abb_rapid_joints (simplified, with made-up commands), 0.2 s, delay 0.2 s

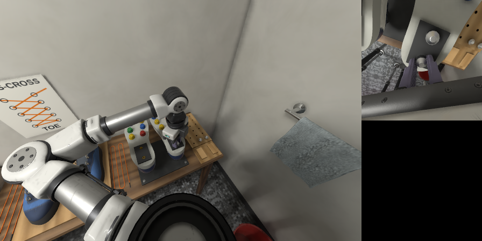R joints -72 92 78 135 79 97 55, 570 25 176, 0 0 -100, 87 -49 0, 21. Torso joints 659. Base. Camera 251 2 639, 70 1 -72, 2 -100 0
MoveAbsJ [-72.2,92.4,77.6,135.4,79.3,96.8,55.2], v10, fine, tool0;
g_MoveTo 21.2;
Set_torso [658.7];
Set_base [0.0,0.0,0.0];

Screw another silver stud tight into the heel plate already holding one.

MoveAbsJ [-72.2,92.6,77.5,135.2,79.0,96.9,104.5], v20, fine, tool0;
g_MoveTo 12.2;
Set_torso [656.2];
Set_base [-0.2,0.0,0.0];
